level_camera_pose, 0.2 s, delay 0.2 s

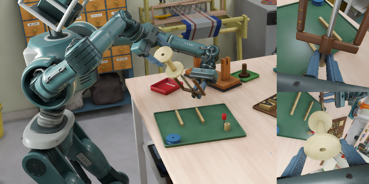R 43 532 1446, 65 72 25, 40 -60 69, 71. L 179 791 1623, -43 62 -66, -80 6 59, 15. Base. Camera 854, -4 42 91, 100 8 0
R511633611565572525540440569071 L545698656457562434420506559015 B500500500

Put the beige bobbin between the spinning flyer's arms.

R513635618565572525540440569058 L545698656457561434420506559000
